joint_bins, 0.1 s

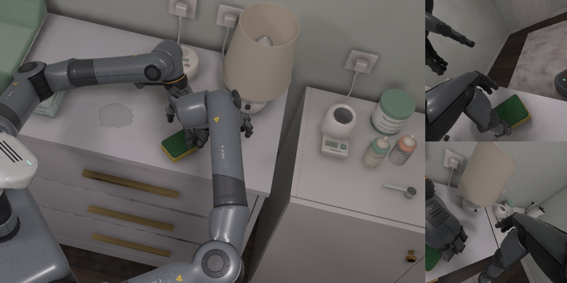R joints 99 42 -69 81 -108 82 -119, 605 35 207, 0 0 -100, 100 0 0, 96, tips 17 -13 122, 29 106 124, 6 107 125, -18 107 121. L joints 48 54 -27 102 97 -84 -37, 570 152 94, 0 0 -100, -10 99 0, 79, tips 17 1 123, 28 -94 125, 6 -95 125, -17 -95 121. Torso joints 578. Camera 36 -552 1410, 37 40 -84, 83 -54 11

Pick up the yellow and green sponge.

128 128 128 128 128 128 128 255 128 128 128 128 128 128 128 128 128 128 128 128 128 128 128 128 128 128 128 211 128 128 128 128 128 128 128 128 128 128 128 128 128
